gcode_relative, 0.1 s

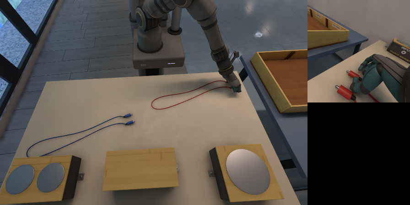R 336 430 8, -10 41 -91, 97 25 0, 12, tips 14 22 91, 14 57 92, 5 36 62. Base. Camera 752 -2 610, -51 1 -86, 5 100 -2

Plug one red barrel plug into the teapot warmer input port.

G91 G1 X0.1 Y-0.3 Z-1.9 A0.0 B0.0 C0.0 S12.2
